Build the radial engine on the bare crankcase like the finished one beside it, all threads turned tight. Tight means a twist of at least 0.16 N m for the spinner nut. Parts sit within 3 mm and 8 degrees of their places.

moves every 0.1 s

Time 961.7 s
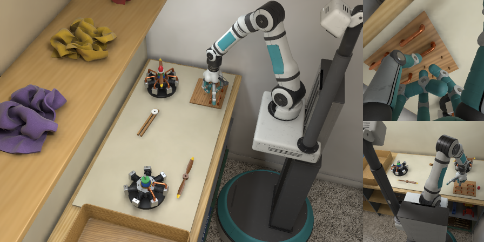C548 R545846623500600500404500527021t500481647i610464630m511514646r489515647l520507593e592704579

hold
hold
hold
R501506500500501500500
R501513500
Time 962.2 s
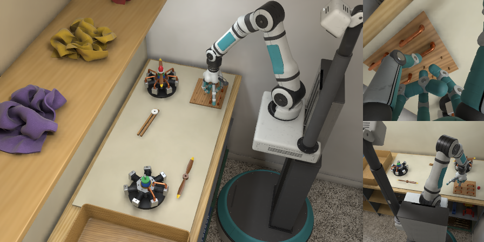C548 R545847623500600500404500527021t500481647i610464630m511514646r489515647l520507593e591705580

R501516500
R501516500
R501513500
R501510500
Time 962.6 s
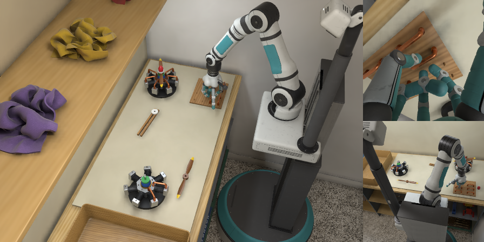C548 R545854623500600500404500528021t500481647i610464630m511514646r489515647l520507593e588708583

R501507500
R501504500
hold
hold
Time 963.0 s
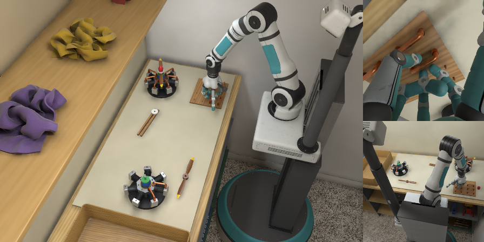C548 R545856623500600500404500528021t500481647i610464630m511514646r489515647l520507593e586709584

hold
Rt500509500m496494500r504494500
hold
Rm496494500r504494500
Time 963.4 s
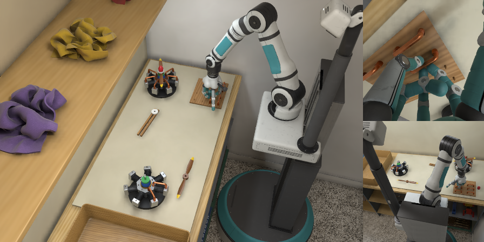C548 R545856623500600500404500528010t500488647i610464630m508511647r492511647l520507593e586709584

hold
Rt500503498m496496499r503496499
Rt500505497m495494498r505494498
Rt500506496m494493496r506493497
